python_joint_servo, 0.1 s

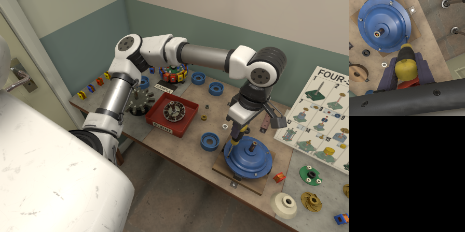R joints -23 106 71 111 68 101 14, 581 -250 1025, 0 0 -100, -95 30 0, 30. Torso joints 575. Base. Camera 199 -266 1499, 54 34 -77, 53 -85 -1
arm.servo_j([-0.398, 1.850, 1.241, 1.940, 1.182, 1.761, 0.253])
arm.gripper.move(0.030)
torso.move(0.575)
base.move(0.000, 0.000, 0.000)

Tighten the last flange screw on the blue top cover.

arm.servo_j([-0.389, 1.842, 1.244, 1.932, 1.189, 1.774, 0.785])
arm.gripper.move(0.020)
torso.move(0.573)
